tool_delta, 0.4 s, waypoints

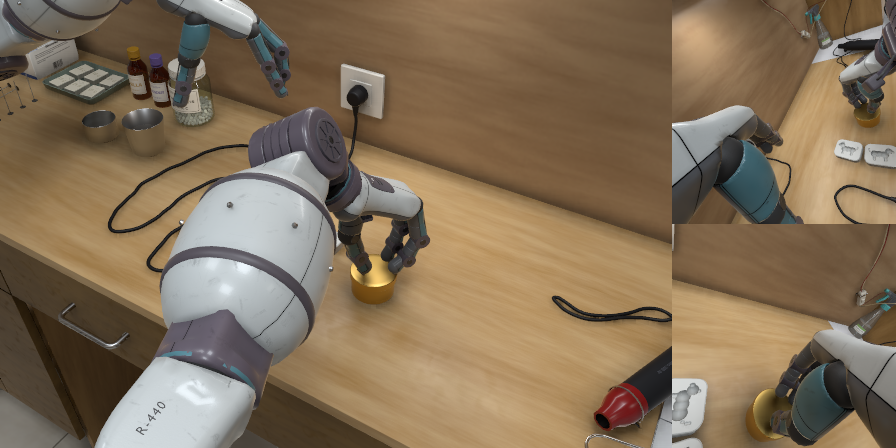R 58 626 658, 0 100 1, 93 -1 38, 19, tips 21 37 153, 30 76 154, 6 76 155. L -153 468 843, 0 100 0, -97 0 -24, 119, tips 22 14 152, 30 -130 154, 6 -130 154. Camera 691, 0 65 76, 100 0 0

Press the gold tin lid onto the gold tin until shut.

R500500513500500500491t500508498i500495499m500498498 L500500500
